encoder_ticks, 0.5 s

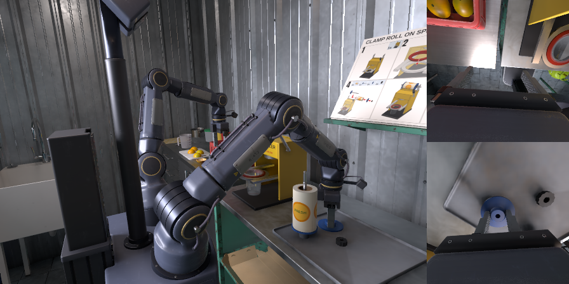R joints -11 53 -10 73 -14 56 58, 583 -168 24, 0 0 -100, -72 -70 0, 35. L joints -5 13 -19 90 -16 73 -10, 433 359 211, 0 0 -100, -1 -100 0, 110. Torso joints 524. Base. Camera -87 -753 493, 39 90 -21, 91 -41 -6
1928,2654,1931,2883,1885,2683,2712,35,1997,2196,1833,3076,1866,2876,1932,110,524,0,0,2048

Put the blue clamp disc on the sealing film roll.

1929,2647,1935,2881,1888,2690,2707,28,1997,2196,1833,3076,1866,2876,1932,110,524,0,0,2048
